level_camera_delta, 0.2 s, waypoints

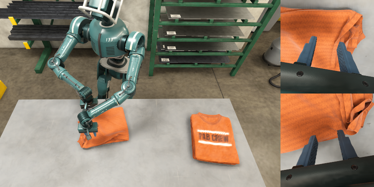R -312 1088 690, 0 100 -1, -99 0 -16, 39. L -287 1089 513, 0 100 0, -100 0 -7, 40. Base. Camera 1974, 2 79 62, 100 -3 0

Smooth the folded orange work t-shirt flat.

R500498498500483500511 L524498505500498500505 B500500500
